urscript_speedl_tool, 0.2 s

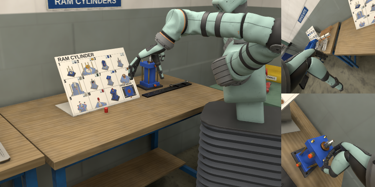R 112 413 1777, 0 100 0, -77 0 64, 3, tips 16 28 90, 16 49 91, 5 38 53. L 23 267 941, 0 100 0, 100 0 0, 81, tips 13 10 103, 18 -89 104, 3 -90 105. Base. Camera 576, 0 33 94, 100 -1 0

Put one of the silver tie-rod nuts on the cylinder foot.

speedl(in_tool([-0.001, 0.002, 0.007, 0.00, 0.00, 0.00]), a=5) # right
rq_move(255) # right
set_thumb([0.000, 0.000, 0.000]) # right
set_index([0.000, 0.000, 0.000]) # right
set_middle([0.000, 0.000, 0.000]) # right
speedl(in_tool([0.000, 0.000, 0.000, 0.00, 0.00, 0.00]), a=5) # left
rq_move(0) # left
set_thumb([0.000, 0.000, 0.000]) # left
set_index([0.000, 0.000, 0.000]) # left
set_middle([0.000, 0.000, 0.000]) # left
set_base([0.000, 0.000, 0.00])
